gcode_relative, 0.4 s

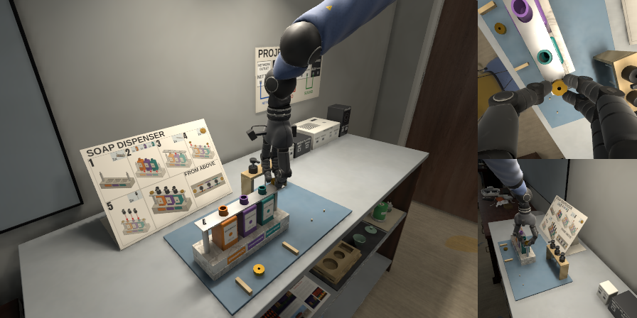R 636 133 989, 0 0 -100, 94 -33 0, 16, tips 0 -20 176, 15 19 177, -15 20 177. Base. Camera 165 552 1341, 77 -48 -42, -54 -84 -3

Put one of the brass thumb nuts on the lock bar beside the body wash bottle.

G91 G1 X2.4 Y2.0 Z-0.4 A0.0 B0.1 C-39.4 S1.2
